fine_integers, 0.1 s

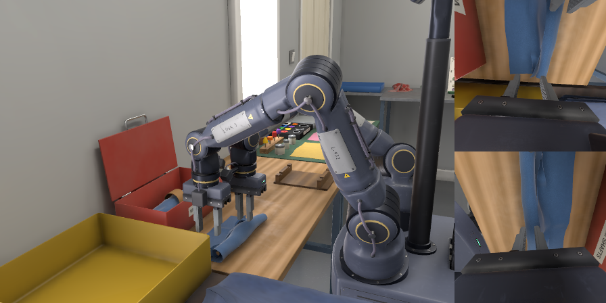R 401 157 66, 0 0 -100, 100 0 0, 17. L 440 288 80, 0 0 -100, -100 0 0, 42. Camera -61 1112 560, 45 -85 -28, -89 -46 -4
40089,15719,6624,-22206,-22199,19,1725,44015,28829,8012,-22224,22179,-71,4172

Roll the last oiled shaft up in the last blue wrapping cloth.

40106,15912,6645,-22205,-22198,-1,1725,44025,28819,8010,-22221,22178,-70,4172
